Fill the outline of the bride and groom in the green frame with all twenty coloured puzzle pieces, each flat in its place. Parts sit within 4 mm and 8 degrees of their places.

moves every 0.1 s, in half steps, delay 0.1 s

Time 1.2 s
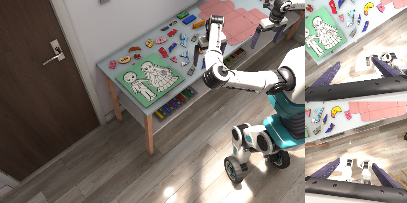C556 R649756519500600500596500528128e720704535 L566757489500600500596500528128e557694415

hold
B500500502
B500500506
B500500513
B500500520
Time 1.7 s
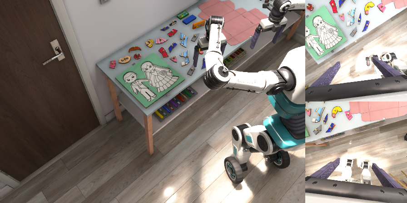C556 R647756518500600500595500530128e718704535 L565757487500600500595500530128e557694412

B500500527
L500500498 B500500533
B500500538
R498500498 B500500544
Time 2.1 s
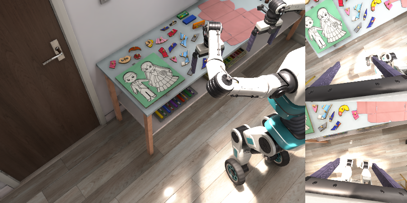C556 R639756514500600500592500539128e709704538 L561757475500600500592500539128e560695400

B500500550
L498500498 B500500555
B500500560
B500500564
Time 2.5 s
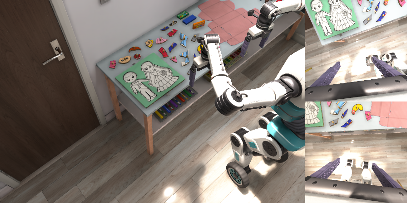C556 R628756506500600500586500552128e696704539 L556757456500600500586500552128e565695385

B500500568
B500500572
B500500576
B500500578
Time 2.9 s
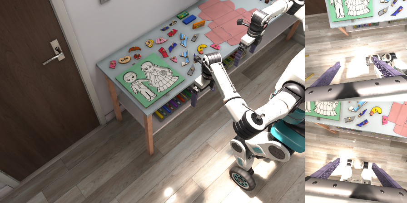C556 R613756489500600500571500571128e668704538 L555757424500600500571500571128e582695354

B500500580
B500500582
B500500583
B500500584
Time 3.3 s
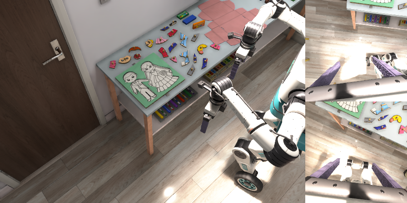C556 R602756469500600500551500586128e643704529 L561757391500600500551500586128e605695330

B500500584
B500500584
B500500583
B500500582
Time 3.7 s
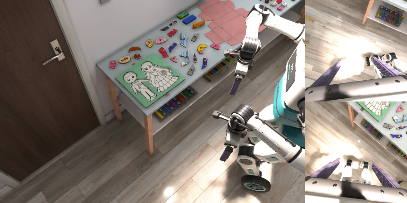C556 R596756446500600500527500596128e620704515 L577757360500600500527500596128e635695312

B500500580
B500500577
B500500574
B500500571
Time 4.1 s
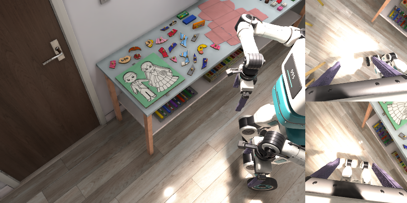C556 R596756424500600500504500600128e603704496 L597757336500600500504500600128e665695303

B500500567
B500500563
B500500558
B500500553
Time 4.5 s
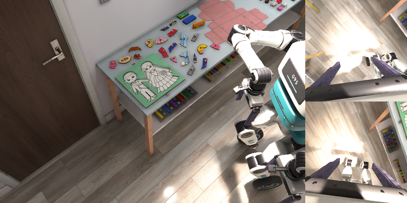C556 R599756406500600500485500599128e593704479 L618757320500600500484500599128e691695301

B500500548
B500500543
B500500537
L498500502 B500500530
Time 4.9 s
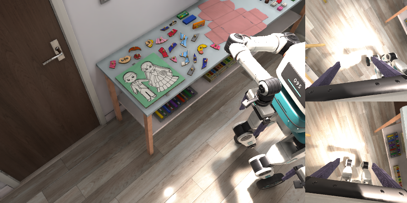C556 R604756394500600500471500596128e587704466 L634757312500600500471500596128e708695303

B500500524
R498500502 B500500518
B500500511
hold
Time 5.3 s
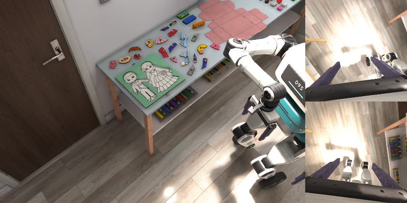C556 R606756390500600500466500594128e586704460 L641757309500600500466500594128e716695304

B504500498
B511500491
B520500484
B529499478
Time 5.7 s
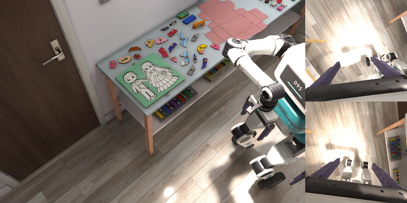C556 R601755390500600500468500595128e582704461 L634757309500600500468500595128e708695302

L496500500 B537499472
B545499466
B551498461
L496502500 B556498457
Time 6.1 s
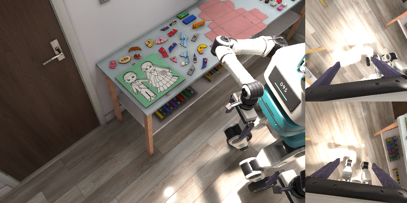C556 R583755393500600500476500597128e572704464 L608757309500600500476500597128e686694297

R498500502 B561498453
B565497450
B567496448
B569496447
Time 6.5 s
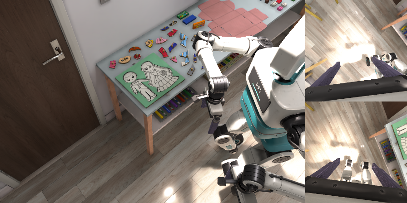C556 R551756401500600500491500600128e552704473 L564757315500600500491500600128e642694292

B569497447
B568497447
B566497449
R502500502 B564497451
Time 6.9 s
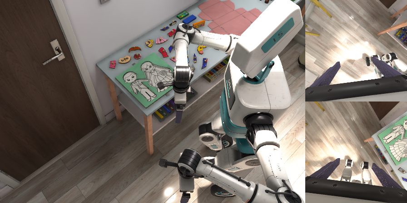C556 R519756416500600500507500600128e531704487 L517757328500600500507500600128e590694293

B560497454
B555498457
B549498462
B542499468
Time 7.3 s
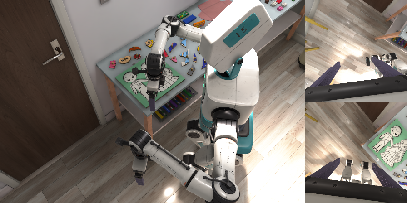C556 R491756434500600500522500598128e511705505 L476757348500600500522500598128e536694304

B534499474
B526499479
L504498498 B518500485
R502500498 B510500492
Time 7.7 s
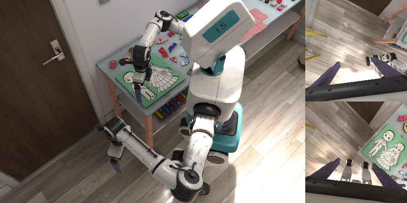C556 R479756444500600500529500596128e505705513 L459757358500600500528500596128e517694310

hold
hold
R500498500
hold
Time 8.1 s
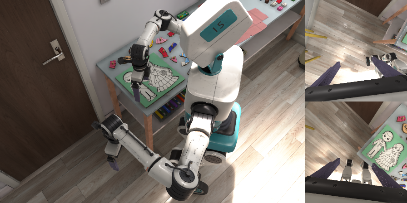C556 R479756444500600500529500596128e505705513 L459757359500600500529500596128e516694310

hold
hold
R504502506500502500460
R508506516500506500460e510488520
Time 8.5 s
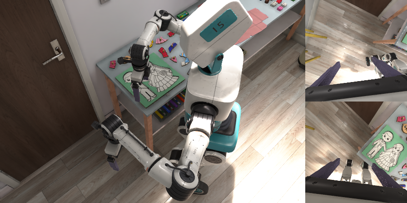C556 R479756444500600500529500596128e505705513 L458757359500600500529500596128e516694310

R515516542500514500460e521482546
R527524568500522500500e529496573
R538532591500530500460e538514593
R542538603500536498460e550520601
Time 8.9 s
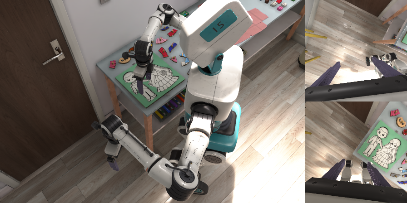C556 R485761458499600500544501590077e511704528 L458757359500600500529500596128e516694310

R546540607500536498460
R548540607500536498471
R550540605502538498500
R552540605502538498500
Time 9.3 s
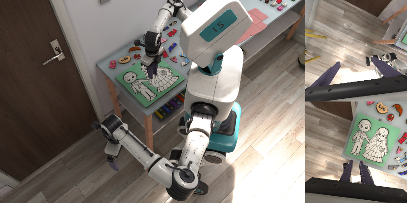C556 R495770481500600499567501574027e526710549 L458757359500600500529500596128e516694310

R554540603500536500500
R558540601500536500500
R560540599502536498500e619524558
R560540599502538498500
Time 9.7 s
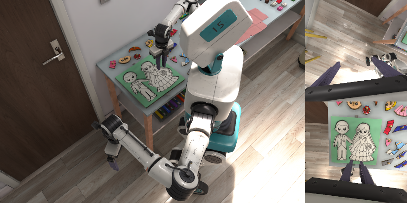C556 R508779503499600499585501553027e551717565 L458757359500600500529500596128e516694310

R562540597502538498500
R566540595502536498500
R570540593500536498500
R570540593500538500500
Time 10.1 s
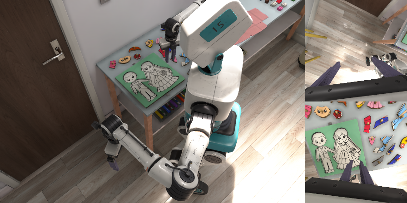C556 R522787524500600499596500527027e582723570 L458757359500600500529500596128e516694310

R572540591502538500500
R574540589502536498500
R576538589502536498500
R575538585502536500500
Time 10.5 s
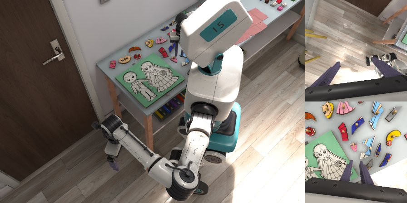C556 R538796544500600499600500499027e612725561 L458757359500600500529500596128e516694310

R565534571502530500500e579500455
R549530555502522500500e551502467
R529528535502514498500e524500484
R514530516e506498498
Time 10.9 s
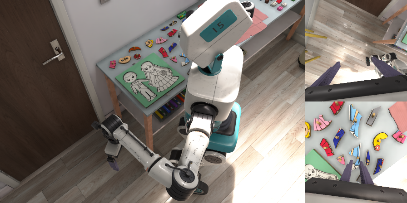C556 R549803556500600500598500481027e624725554 L458757359500600500529500596128e516694310

R504524504500502500500
R500514500
R498506500
hold
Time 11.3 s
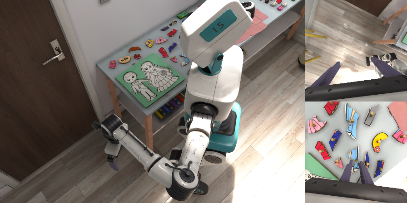C556 R550807556500600500598500480027e624725554 L458757359500600500529500596128e516694310

R500500500
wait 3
R502506498
R504512496
R504522498
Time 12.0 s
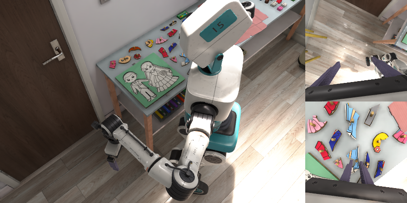C556 R550808556500600500598500480027e624725554 L458757359500600500529500596128e516694310

R500532500
R500536500
R500534500
R500526500
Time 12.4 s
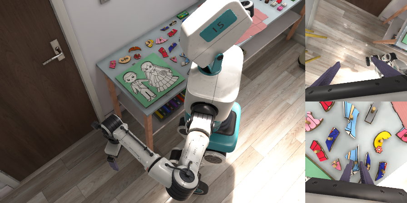C556 R550814556500600500598500480027e622724555 L458757359500600500529500596128e516694310

R500516500500500500473
R500508500
hold
hold
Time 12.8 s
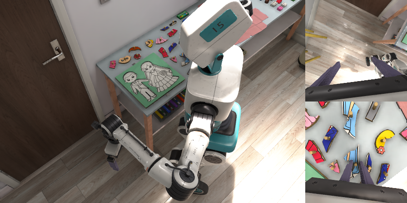C556 R550818556500600500598500480027e621724556 L458757359500600500529500596128e516694310

hold
hold
R500498500
R500492500
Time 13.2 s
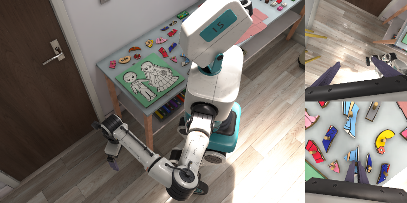C556 R551818556500600500598500480010e621724556 L458757359500600500529500596128e516694310

R500482500e508508496
R498464500
R498452500
R494456496500492500500
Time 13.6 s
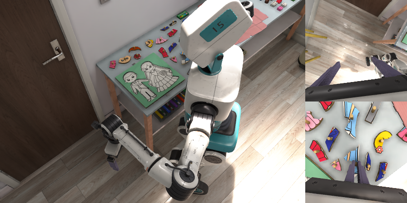C556 R550811556500600500598500480010e623725554 L458757359500600500529500596128e516694310

R482470488500482500500
R454484473500462498500
R427496459500440498500
R407500446500422500500
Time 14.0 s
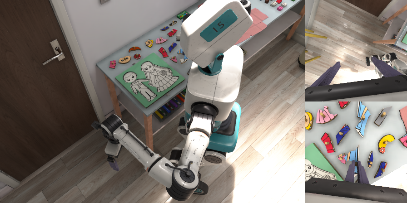C556 R541806550501600500600499509010e614725560 L458757359500600500529500596128e516694310

R397500440500410502500
R395500438500408502500
R399502440500412500500
R415504449498426500500e386502514
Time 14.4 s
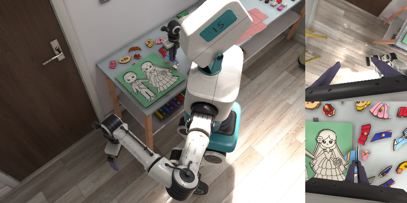C556 R519807537501600501572499569010e585727569 L458757359500600500529500596128e516694310

R435506461498444502500e414498503
R460518477500466502500
R484528492500486502500
R496526498
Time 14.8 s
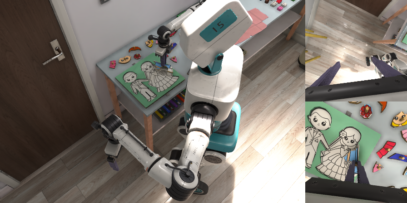C556 R509810532500600500549500587010e572727570 L458757359500600500529500596128e516694310

R500518500
R500508500500500500500
hold
hold
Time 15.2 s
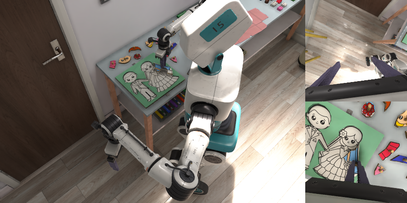C556 R509813532500600500549500587010e572728570 L458757359500600500529500596128e516694310

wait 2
R500502500
R498504498
R498506498
R500510500
R502512500
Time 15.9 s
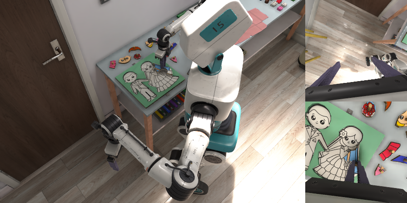C556 R509814531500600500549500587010e571728569 L458757359500600500529500596128e516694310

R502510500
R500508500
R500506500
hold
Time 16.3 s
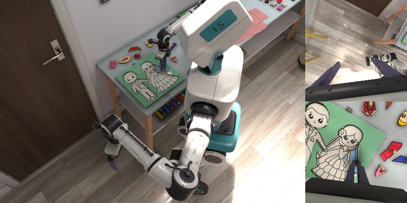C556 R509816532500600500549500587010e571729569 L458757359500600500529500596128e516694310

hold
R500502500500500500517
hold
hold
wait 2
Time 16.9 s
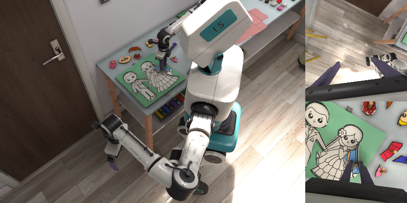C556 R509816532500600500549500587027e571729569 L458757359500600500529500596128e516694310

hold
R500496500
R500490500
R500480500
R500470500
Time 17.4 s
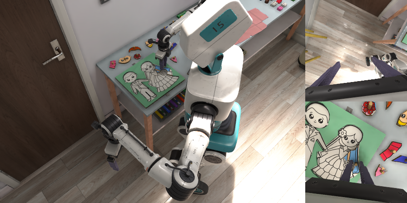C556 R509814532500600500549500587027e571729569 L458757359500600500529500596128e516694310

R504470508500502500500
R510480518500506500500
R523490538500514500500
R539496567500522500500
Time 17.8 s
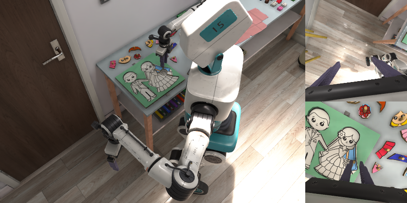C556 R511809536500600500554500584027e577727570 L458757359500600500529500596128e516694310

R550500589500530500500
R558502599500534500500
R562502603500536498500
R562500605500536498500
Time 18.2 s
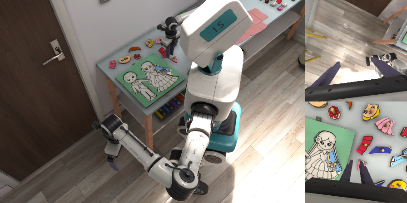C556 R524809557500600499573500569027e596726567 L458757359500600500529500596128e516694310

R560500607502536500500e564498479
R560500607502536500500e554502479
R560500605502536500500e542502483 Le500502500
R560500605500536500500e532498487
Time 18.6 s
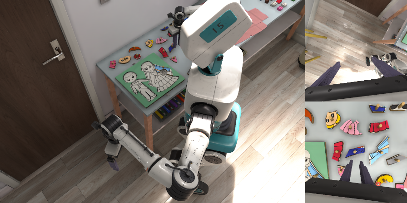C556 R537809580500600500589501546027e609726563 L458757359500600500529500596128e516695310

R558500597500534500500e520498492
R551500583502528498500e510500496
R535504561502520498500e504500498
R519508534502512500500e500500502
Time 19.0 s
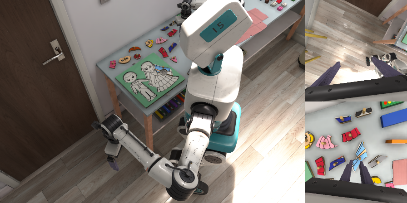C556 R548810598500600499596501526027e611726561 L458757359500600500529500596128e516695310

R508510514e498500502
R502508504e498500502
R500506500e498500502
Re500500500
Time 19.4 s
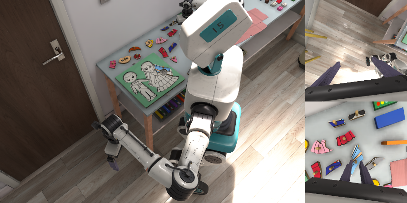C556 R549811600500600500597500524027e611725562 L458757359500600500529500596128e516695310

hold
hold
R500504500
R500512500
R500522500
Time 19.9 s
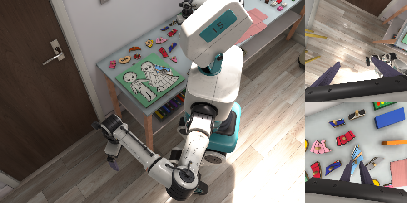C556 R549812600500600500597500524027e611725562 L458757359500600500529500596128e516695310

R498528500
R500524500
R500514500500500500473
R500506500
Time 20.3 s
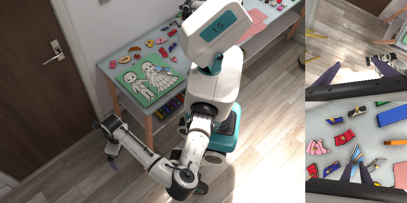C556 R549817600500600500597500524027e610725562 L458757359500600500529500596128e516695310

hold
hold
R500500500
hold
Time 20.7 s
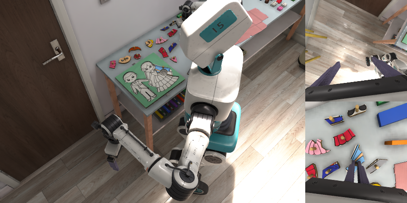C556 R549818600500600500597500524010e609725562 L458757359500600500529500596128e516695310

R500498500
R500492500
R500482500
R500464500
R498450498
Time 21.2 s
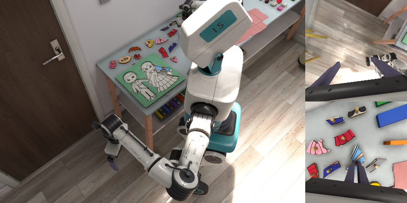C556 R549813600499600500597500524010e611725562 L458757359500600500529500596128e516695310

R494456490
R486470478
R469486451500496498500e496506502 Le500500498
R449496425500492500500e488508506
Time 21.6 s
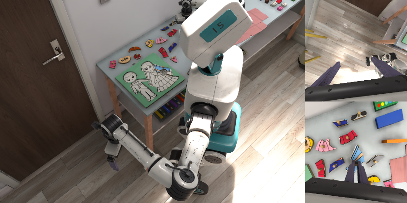C556 R546806596500600500597500524010e612725561 L458757359500600500529500596128e516695310

R436500407500490500500
R432502397498490500500
R430500395498490500500
R430500395498490500500
